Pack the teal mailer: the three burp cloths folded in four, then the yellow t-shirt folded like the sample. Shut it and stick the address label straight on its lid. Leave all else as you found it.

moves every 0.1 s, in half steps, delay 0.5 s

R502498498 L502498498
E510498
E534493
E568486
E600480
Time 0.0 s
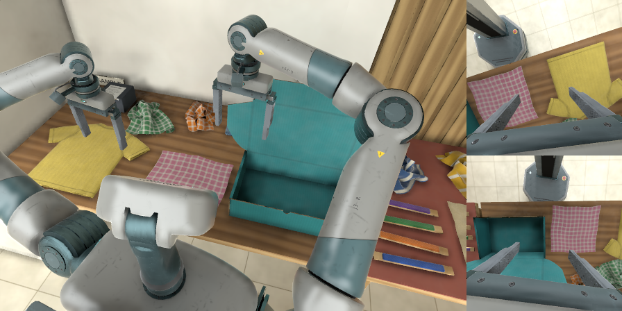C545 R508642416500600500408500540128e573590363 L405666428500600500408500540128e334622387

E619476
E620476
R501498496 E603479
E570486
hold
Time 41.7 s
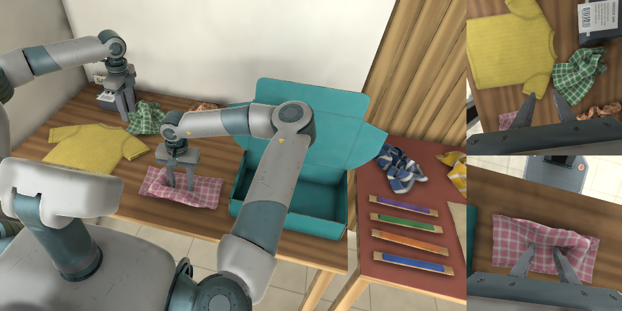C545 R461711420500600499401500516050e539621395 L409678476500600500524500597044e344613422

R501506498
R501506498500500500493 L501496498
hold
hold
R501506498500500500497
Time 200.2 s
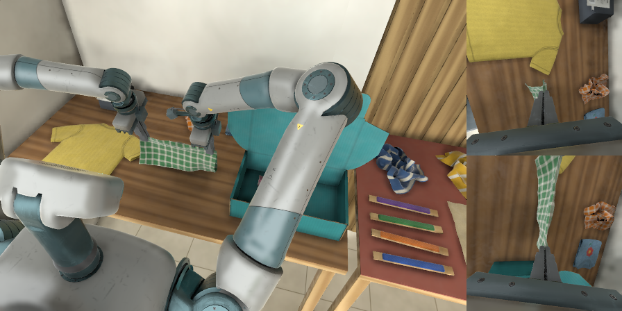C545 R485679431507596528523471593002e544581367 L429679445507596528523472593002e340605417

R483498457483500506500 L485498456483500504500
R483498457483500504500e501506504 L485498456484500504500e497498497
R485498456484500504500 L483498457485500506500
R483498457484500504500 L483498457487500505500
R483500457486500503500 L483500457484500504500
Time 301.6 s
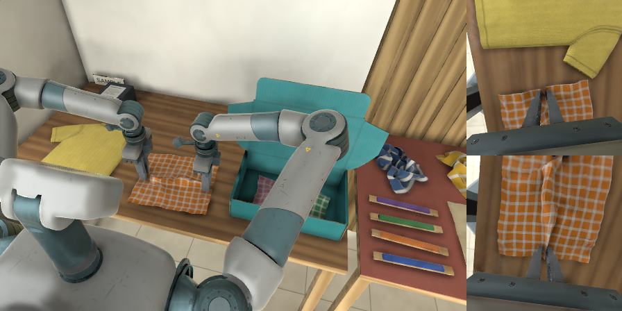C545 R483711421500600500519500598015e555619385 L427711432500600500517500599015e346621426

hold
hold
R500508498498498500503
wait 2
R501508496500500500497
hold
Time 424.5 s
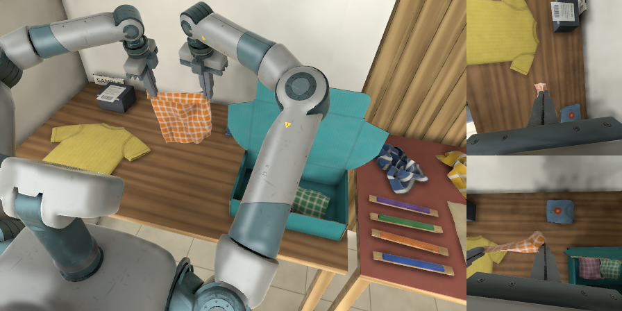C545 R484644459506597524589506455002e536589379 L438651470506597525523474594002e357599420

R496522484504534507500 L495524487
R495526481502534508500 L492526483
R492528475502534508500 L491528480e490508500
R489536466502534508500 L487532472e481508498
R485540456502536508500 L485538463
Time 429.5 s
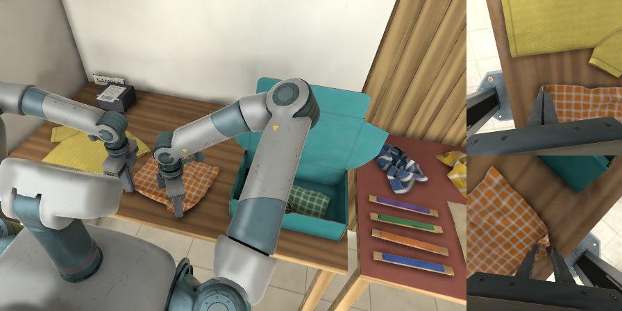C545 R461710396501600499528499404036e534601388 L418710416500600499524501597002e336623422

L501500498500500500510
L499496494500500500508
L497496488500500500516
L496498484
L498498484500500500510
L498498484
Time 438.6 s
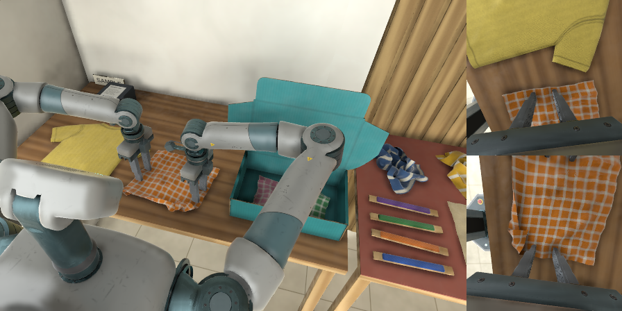C545 R477711413500600500539500592036e557631388 L425711435500600500539500592036e343627426

hold
hold
L500506498
hold
hold
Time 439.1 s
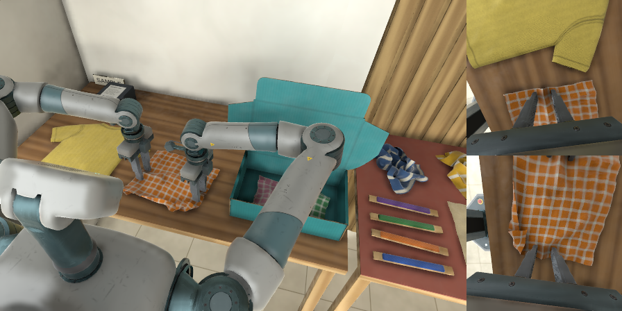C545 R477711413500600500539500592036e556631388 L425711435500600500539500592036e343627426

hold
L500504498
hold
R501506498 L500506498
hold
R500504498
hold
L500504498
hold
L500506498
R501506498
hold
R500504498
L500504498
hold
L500506498
R501506498
hold
R501504498
L500504498
hold
R500506498 L500506498
hold
R500504498
hold
hold
L500504498
R501506498
hold
L500506498
R500504498
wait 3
R501506498
L500504498
hold
R500504498 L500506498
hold
R500504498500500500493 L500506498500500500493
hold
R501506498
L500504498
hold
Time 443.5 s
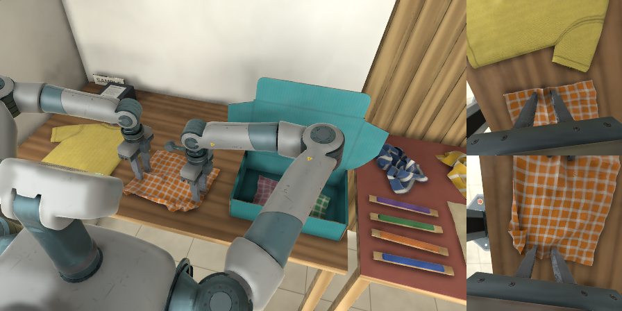C545 R477711413500600500539500592036e557631388 L425711435500600500539500592036e342627426

R501504498 L500506498
hold
hold
hold
R500506498
L500504498
hold
L500506498
R501504498
hold
hold
hold
R501506498
L500504498
hold
L500506498
R501504498
hold
hold
hold
R500506498 L500504498
hold
hold
R501504498 L500506498
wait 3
R501506498
hold
L500504498
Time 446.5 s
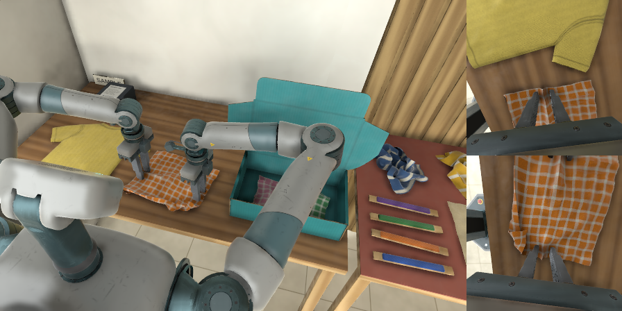C545 R477711413500600500539500592029e557631388 L425711435500600500539500592029e342627426

hold
L500506498
R501504498
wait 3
R501506498 L500504498
hold
L500506498
hold
R501504498
hold
hold
R501506498 L500504498
hold
R501506498500500500493 L500506498500500500493
hold
R501504498
R500504498500500500497
L500504498
R500506498
L500506498
hold
R501504498
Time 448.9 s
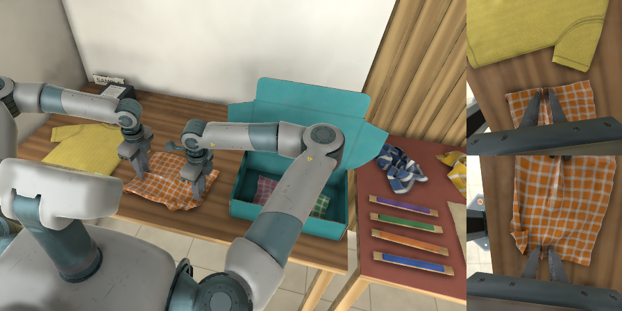C545 R477711413500600500539500592020e557631388 L425711435500600500539500592022e342627426

R501504498500500500503
hold
R500506498 L500504498
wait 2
L500506498
R501504498
hold
R501504498500500500497
R500506498
hold
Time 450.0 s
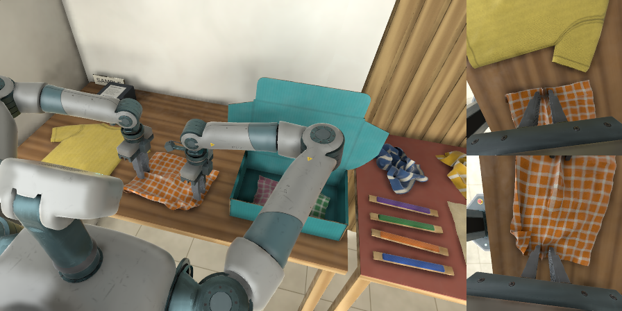C545 R477711413500600500539500592023e556631388 L425711435500600500539500592022e342627426

L500504498
hold
R501504498 L500506498
R501504498500500500503
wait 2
R500506498500502500497
L500504498
hold
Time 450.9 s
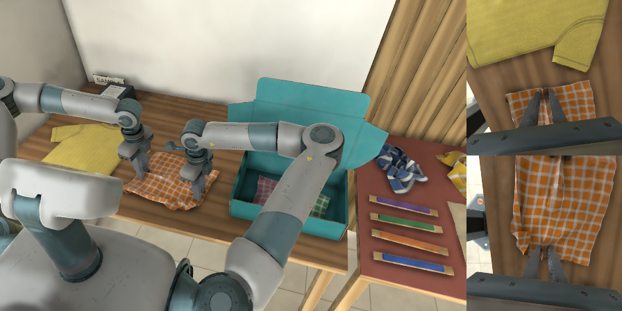C545 R477711413500600500539500592020e557631388 L425711435500600500539500592022e342627426

L500506498
R501504498
hold
R501504498500500500503
hold
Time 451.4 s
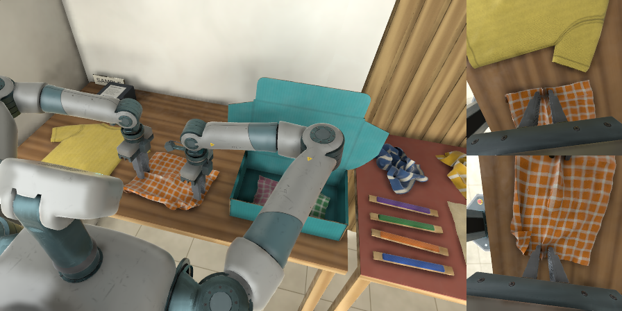C545 R477711413500600500539500592020e556631388 L425711435500600500539500592022e342627426

R500506498 L500504498
hold
L500506498
R501504498
hold
hold
R500506498500500500497
L500504498
hold
R501504498 L500506498
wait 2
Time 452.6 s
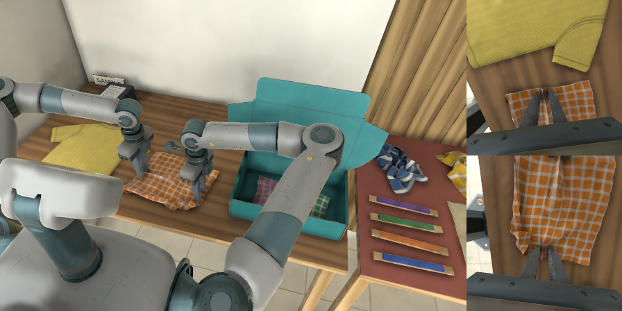C545 R477711413500600500539500592020e556631388 L425711435500600500539500592022e342627426

R500506498500500500503
hold
L500504498
R501504498500500500497
R501504498500500500493 L500506498500500500493
hold
R501506498500500500497
hold
L500504498
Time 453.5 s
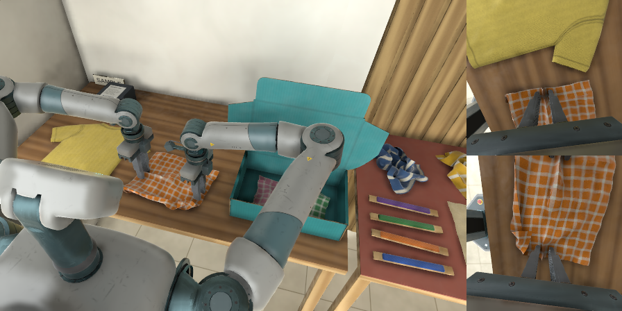C545 R477711413500600500539500592022e556631388 L425711435500600500539500592022e342627426

R500504498
L500506498
hold
R501506498500500500503
hold
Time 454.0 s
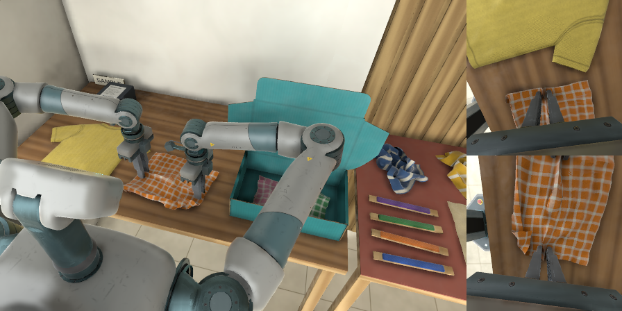C545 R477711413500600500539500592013e556631388 L425711435500600500539500592015e342628426

R501504498500500500497
L500504498
hold
R500506498 L500506498
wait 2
R501504498500500500503
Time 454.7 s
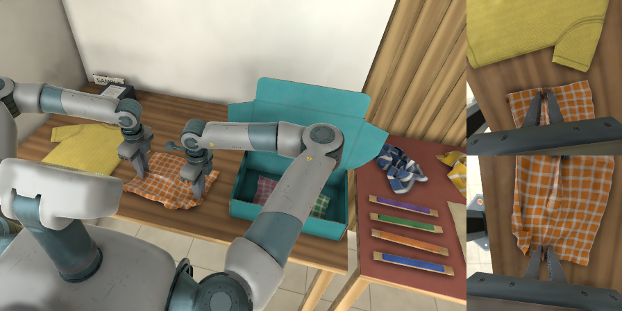C545 R477711413500600500539500592013e556631388 L425711435500600500539500592015e342628426

hold
L500504498
R500506498500500500497
hold
L500506498
R501504498
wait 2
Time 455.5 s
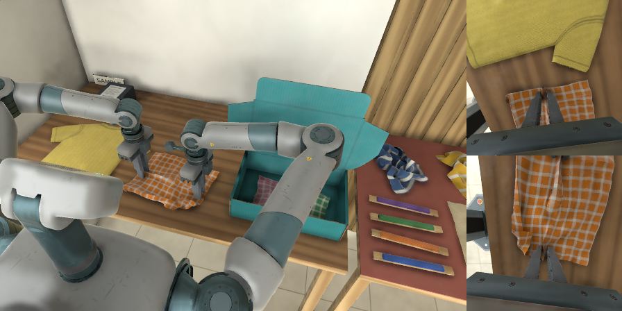C545 R477711413500600500539500592015e556631388 L425711435500600500539500592015e342628426

R500506498
L500504498
hold
L500506498
R501504498
hold
hold
hold
R500506498 L500504498
hold
hold
L500506498
R501504498
hold
hold
R500506498
hold
L500504498
hold
R501504498 L500506498
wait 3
R500506498 L500504498
hold
R500506498500500500493 L500506498500500500492
R501504498500500500493 L500506498500500500492
R501504498500500500495 L500506498500500500493
R501506498
L500504500500500500495
hold
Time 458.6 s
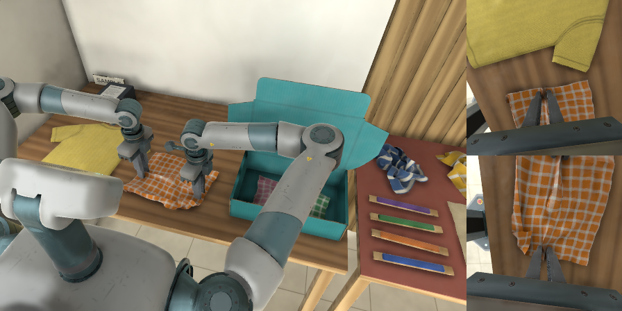C545 R477711413500600500539500592009e556631388 L425711435500600500539500592014e342628426

L500506500
R501504498
hold
hold
R501506498
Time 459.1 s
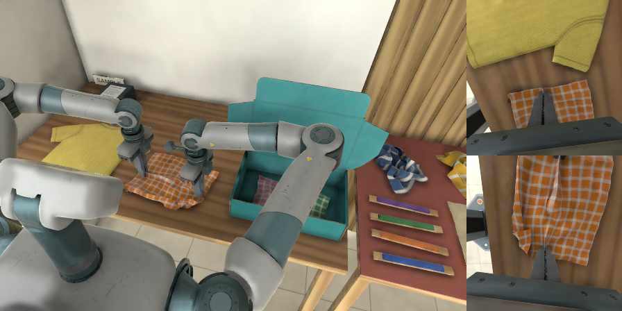C545 R477711413500600500539500592002e556631388 L425711435500600500539500592002e342628426

hold
L500504498
hold
hold
R501504498 L500506500
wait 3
R502506500
L500504498
hold
hold
L500506500
R501504498
hold
R501506498
hold
hold
L500504498
hold
R501504498 L500506498
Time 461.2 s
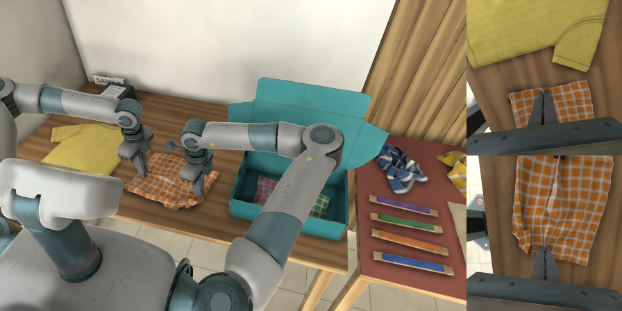C545 R477711413500600500539500592002e556631388 L425711435500600500539500592002e342628426

hold
hold
R501506498
L500504500
hold
L500506500
R501504498
hold
hold
R501506498
L500504498
hold
hold
L500506500
R501504498
hold
hold
R501506498
L500504498
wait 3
R501474498500498500500 L497476497
R503444495500496500500 L494446491498498500500
R501420494500492502500 L491422488498494500500
R500416490500490502500 L489416480500492500500
R499422488500490500500 L488422476500490502500
R497428488500490500500 L487428472500490502500e489458482
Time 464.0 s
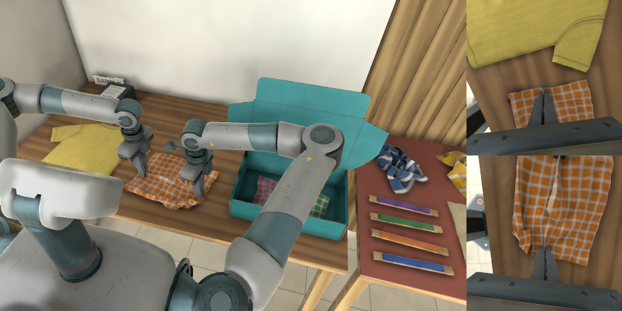C545 R477711413500600500539500592002e557631388 L425711435500600500539500592002e342628426

R497432486500490500500 L487432470498490500500e489458480
R496434483500490500500 L485434465498490500500
R497436478500490500500 L484436459500490500500
R493440473500490500500 L482440453500490500500
R492444467500492500500e493466489 L483444447500490500500
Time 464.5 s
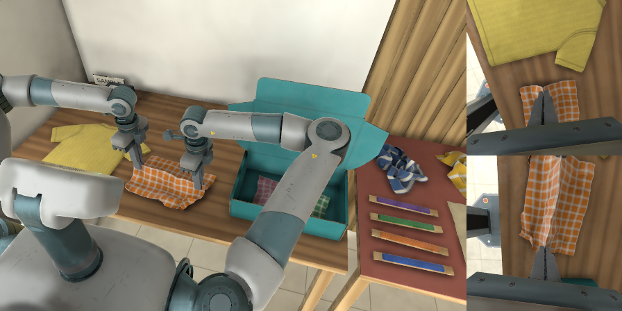C545 R477696411500600500534500594002e557622385 L423697432500600500534500594002e339620422

R491450465500492500500e493462487 L482448445498492500500
R493466471e494474491 L487464456
hold
hold
hold
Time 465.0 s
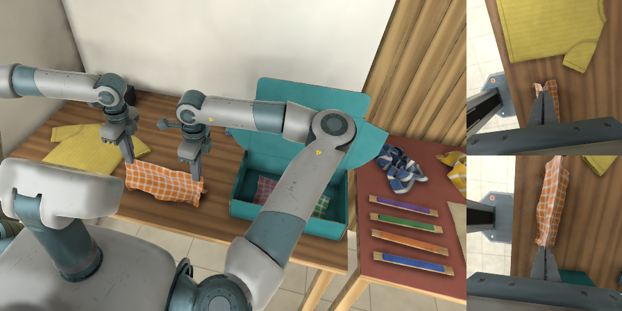C545 R476683408500600500527500596002e557615382 L420683424500600500527500596002e335612417

hold
hold
hold
R501498498
hold
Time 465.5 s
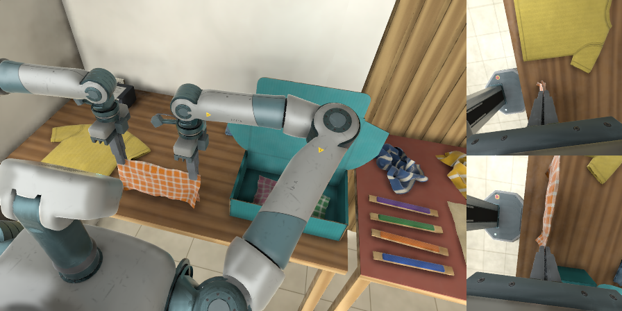C545 R475678404500600500524500597002e556611381 L418678418500600499525501597002e333609415

hold
hold
hold
hold
hold
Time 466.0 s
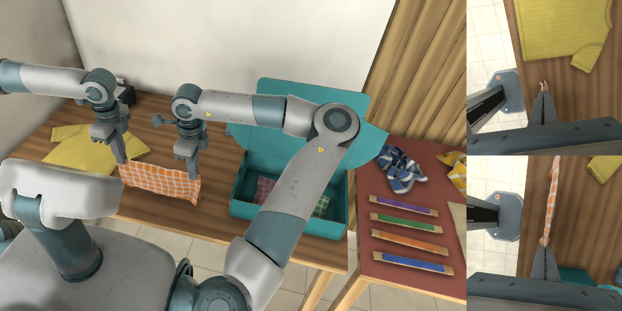C545 R475678404500600500524500597002e556611381 L418678418500600499525501597002e333609415

hold
hold
hold
hold
hold
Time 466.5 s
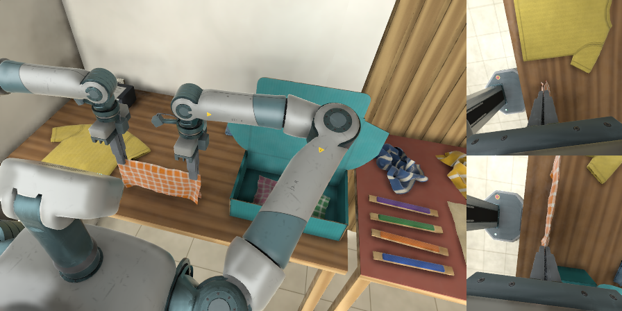C545 R475678404500600500524500597002e557611381 L418678418500600499525501597002e333609415

R500516500496500499500 L502516500499498502500
R501532506492498500500 L503532503495496503500
R506548525486498501500 L508548523491496504500
R513552544484500504500 L513552544486498503500
R516558558484500504500 L514556558486500503500
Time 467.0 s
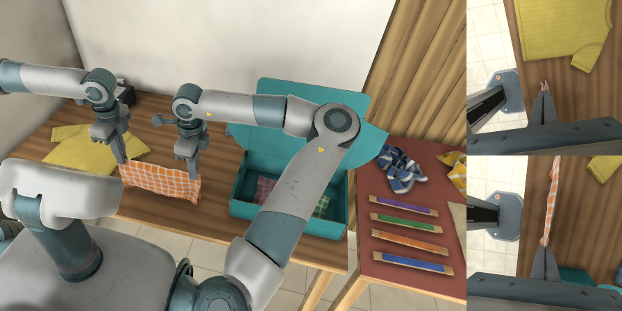C545 R475678404500600500524500597002e557611381 L418678418500600499525501597002e333609415

R517560562486500503500 L515560562486500503500e530542532
R517564562488500503500 L515562560490500502500e534538529
R517564560490500502500 L515562560490500502500
R516562558492500502500 L514562558492500502500
R514560556492500502500 L514560558492500502500
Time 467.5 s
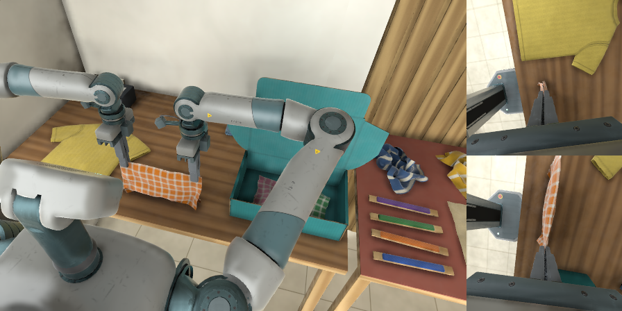C545 R476685408499600492524508597002e556620385 L419686422498600493523507597002e337615420

R513556552492500502500 L513554552492500502500
R511548547495500503500 L513548546494500501500
R511538538497500503500 L511536538496500501500
R510528531 L508528531
R508518523 L506518523
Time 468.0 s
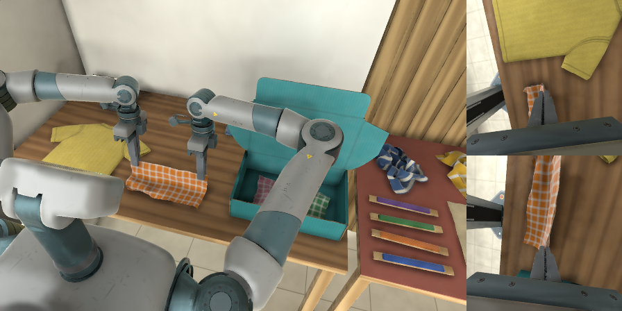C545 R479699422497599483523517596002e554631389 L422699436496599484523517596002e344624426

R504512517 L504512517
L502506510
hold
hold
L501498498
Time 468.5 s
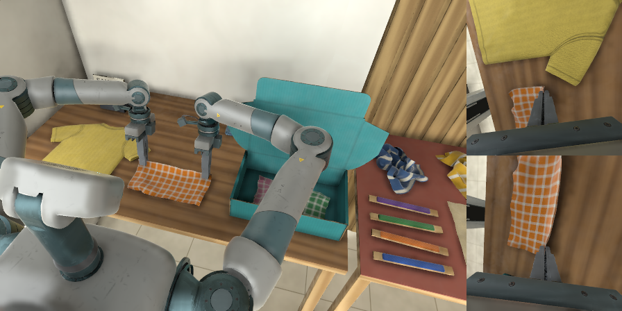C545 R481708431495598479523522595002e551638392 L425708445495598480523521595002e349630429

hold
hold
R502498501500500500516 L502496501500500500516
R503496505500500500534 L503494503500500500534
R502494510 L506492507
R503490512502502500503 L506490509498500500504
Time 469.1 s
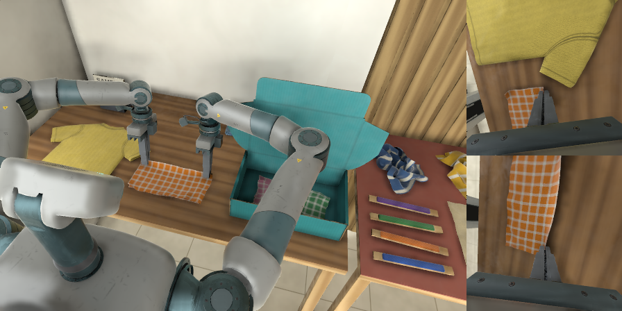C545 R482709433495598479523521595002e551639393 L425710447495598480523520595002e350631429

R504486516 L506484515e517494504
R505480519502500500505 L507480519500500500504e519488503
R506472523 L506472525
R508468525 L506468525
R507474519 L505476519
hold
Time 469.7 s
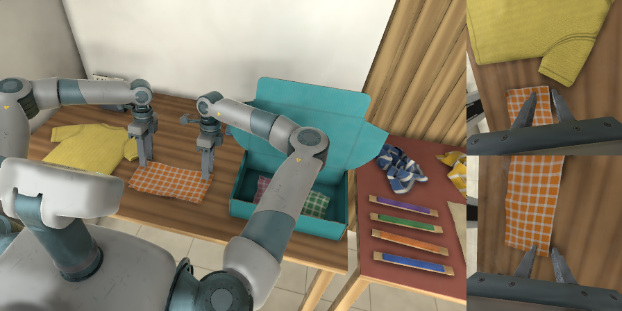C545 R482709435495598480524521595039e550638393 L426708449495598480523521595040e352630430

L502494501
hold
hold
hold
R494476499512492497503 L495476503512492497500
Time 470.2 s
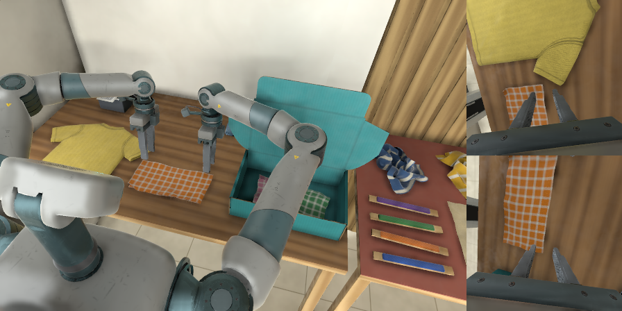C545 R483704440495598480523521595044e548636394 L427704453495598480523521595044e354628430

R488456501522482497506e502460491 L488456509524482496504
R482444500532474494500 L480444511532474494500
R479452499532470494500 L477448508533470494500
R479470499524464496500 L477460508524466496500
R478486503512458499504 L479472507512460499500
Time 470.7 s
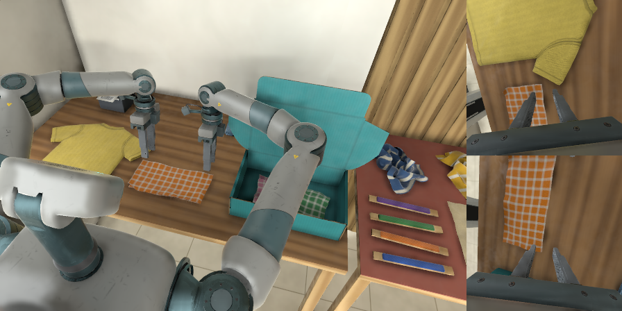C545 R483703440496598481523519595047e548635394 L427703454495598481522520595044e354627430

R478496503504454501500 L477480508504454501500e485484489
R476498502500452502500 L477482506500452500500e489484490
R475498498500452500500 L476482504500452500500
R474498496500452500504 L476484502500452500500
R473498498500454500500 L476484504500452500500
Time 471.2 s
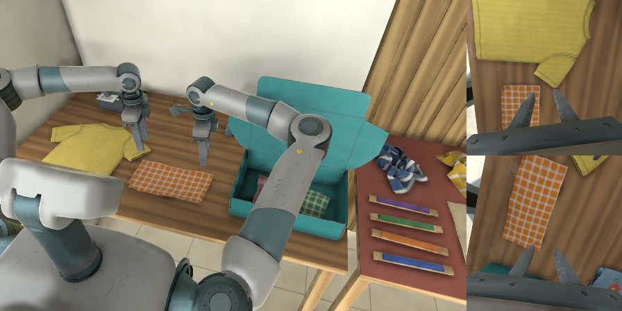C545 R479695440501600500500500600054e548627392 L422693456500600500500500600048e344620424

R473500498500454500500 L476486504500452500500
R471500499500454500500 L476488504500454500500
R471500499500452500505 L476488504500454500503
R471498499500452500500 L474488504500454500500e487490491
R470498497500452500500 L474488504500452500500e489488490
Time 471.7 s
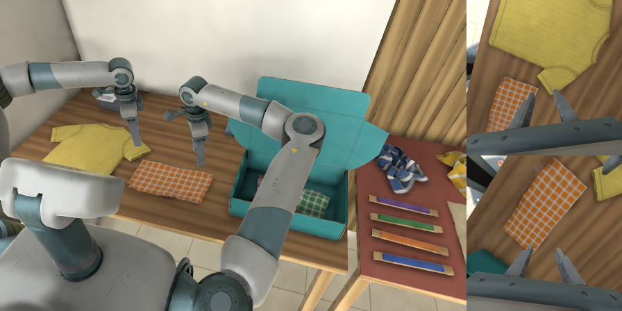C545 R474695441500600500466500594058e545628394 L417690458500600500466500594048e340617422

R468498495500452500500 L474490504500452500500
R468500495500452500504 L474492504500452500500
R466500496500454502500 L474492504500452502500
R466500496500454502500 L474492504500452502500
R466500496500454500500 L474494504500454500500
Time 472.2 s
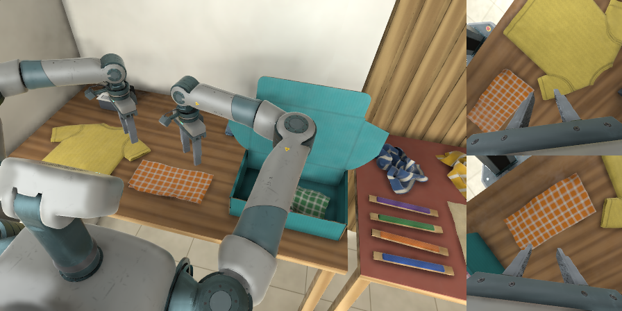C545 R467695441501600500436501577063e540630397 L412688459501600500436500577051e336615419

R464500496500452500504 L474494504500454500500
R462500497500452500500 L474496504500454500500e490494492
R464500496500454500500 L474496504500454500500
R474500496500468500500 L482496502500468500500
hold
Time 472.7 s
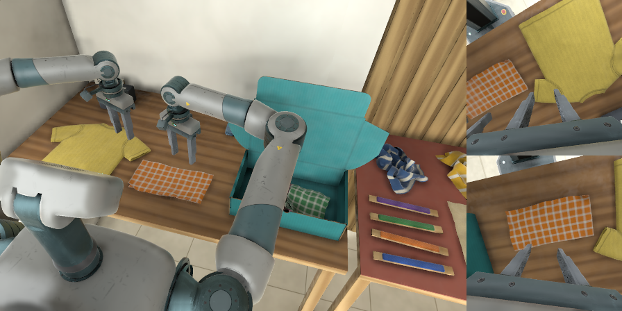C545 R460695441500600500414500551067e534631399 L406687460500600500413500550051e333614417

hold
hold
hold
hold
hold
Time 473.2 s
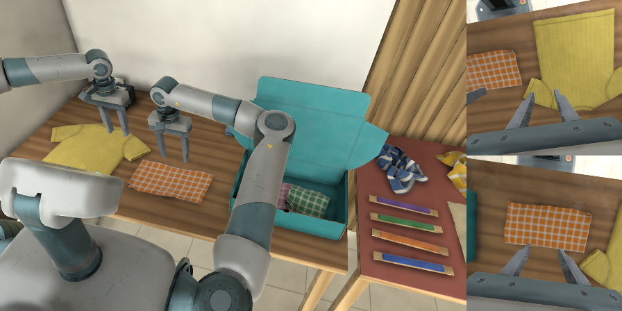C545 R453695440501600500403501525071e528632401 L401687462501600500403500525051e330613415

L503496497
hold
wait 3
R501514494
R502532491500498502500
R502548489
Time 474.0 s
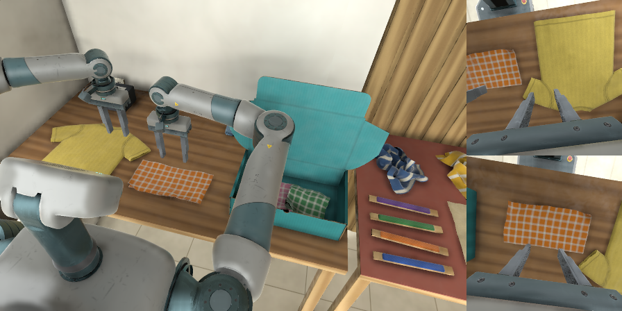C545 R453696440501600500403501524071e528632401 L402686461500600500403500525051e330613415

R502552491
R501554496502500501500
R501552498e501530504
R501538498e500518502
hold
hold
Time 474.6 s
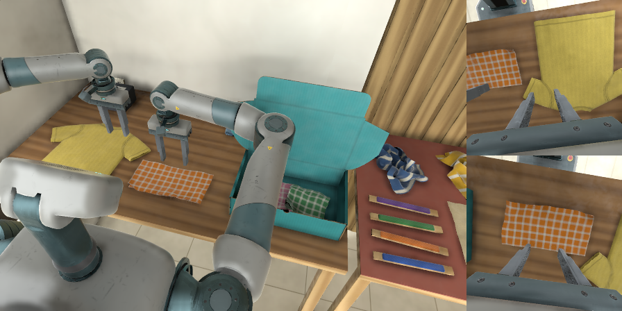C545 R453701439500600500403500524071e530637402 L402686462500600500403500525051e330613415

hold
hold
R501500498 L501498498
R501504498
R501510498
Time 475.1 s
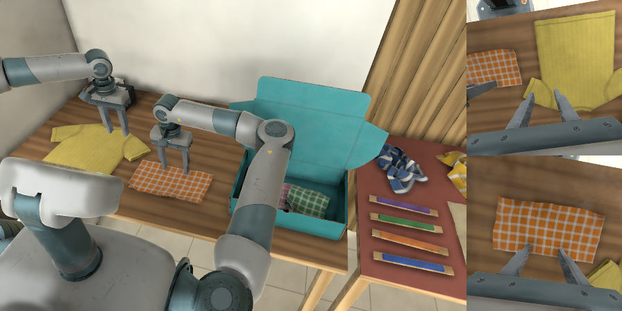C545 R453710439500600500403499524071e530640402 L402687461500600500403500525051e330613415

R501514498
R501516498
R501514498
R501514498500500500490
R501510498
R501508498
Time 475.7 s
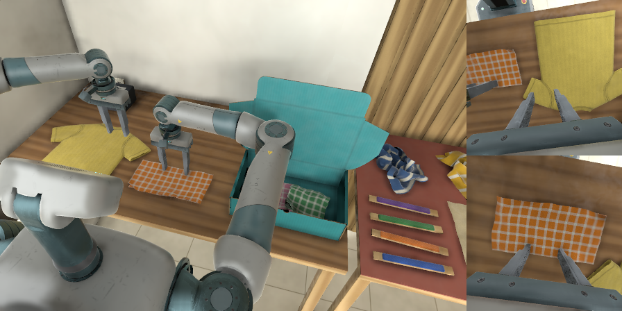C545 R453711439499600500403499524071e530641402 L402687461500600500403500525051e330613415

R501506498
R501506498500500502490
R501504498
R501504498500500500490
hold
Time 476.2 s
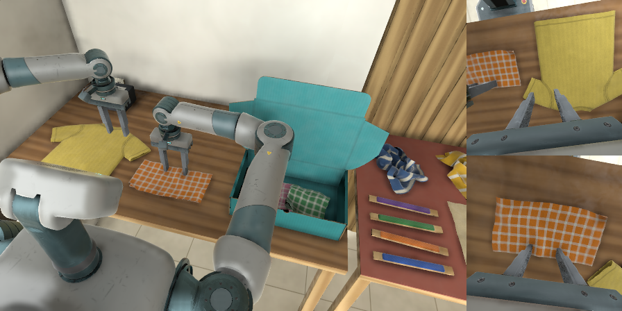C545 R454711439500600500403500524062e530641402 L402686461500600500403500525051e330613415

R501504498500500500490
hold
R501506498500500502490
hold
R501504498500500500490
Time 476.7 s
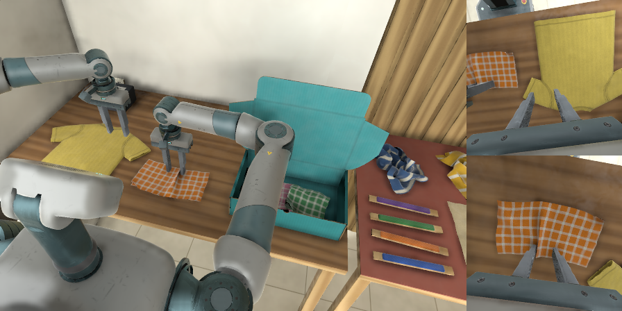C545 R454711439500600500403500524042e530641402 L402687461500600500403500525051e330613415

hold
hold
hold
R501506498
hold
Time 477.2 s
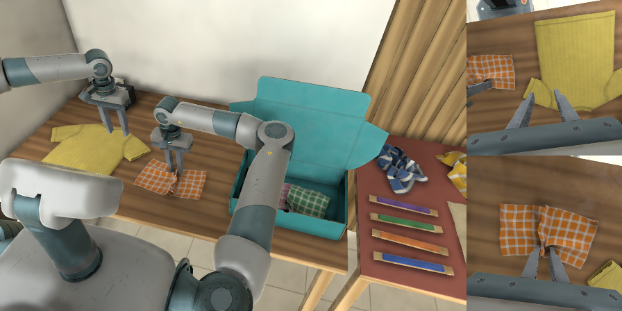C545 R454711439500600500403500524013e530641402 L402686461500600500403500525051e330613415

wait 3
R501488498500500500513
R500478498500500500528
R499464496
R498456490500500500515
R498458484
R497464480500500500510
R496476474
R492488469500500500510
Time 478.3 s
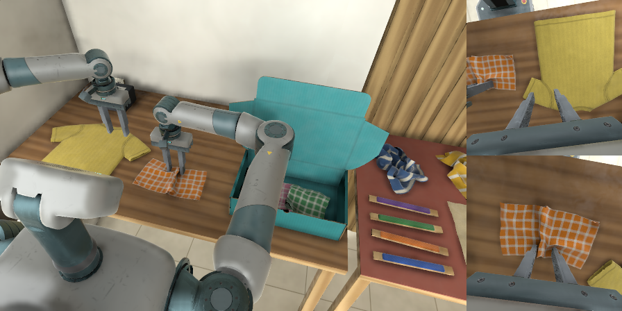C545 R454710439500600500403500524041e530639402 L402687462500600500403500525051e330613415

R490494459
R489498455
R491498465
hold
hold
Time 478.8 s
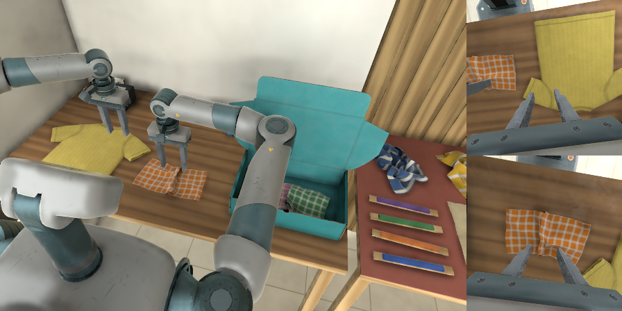C545 R453703436500600500403500524076e530636401 L402686461500600500403500525051e330613415

hold
hold
R501512496
R501526496
R501536496
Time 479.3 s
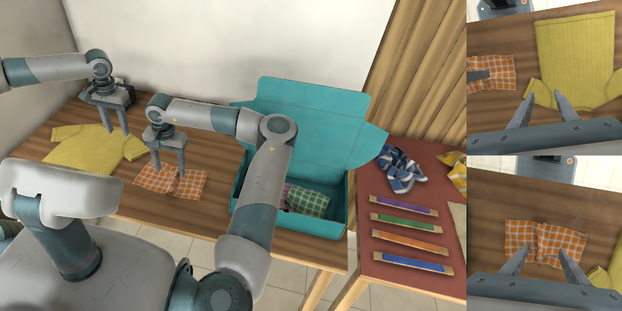C545 R451702430500600500403500524076e531635401 L402687461500600500403500525051e330613415

R501538496
R501526496
hold
hold
hold
R501500498
